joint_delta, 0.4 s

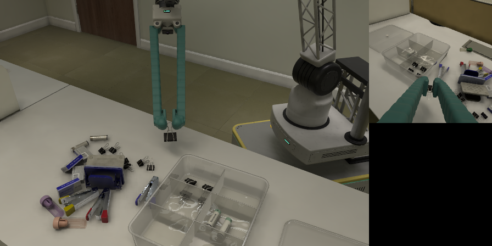R joints -13 14 107 60 53 -102, 779 456 109, 14 74 -66, 98 -18 0, 11. Torso joints 61. Camera 900 1154 592, -18 -80 -57, -98 22 0

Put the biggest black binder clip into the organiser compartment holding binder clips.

R389449531449313731495
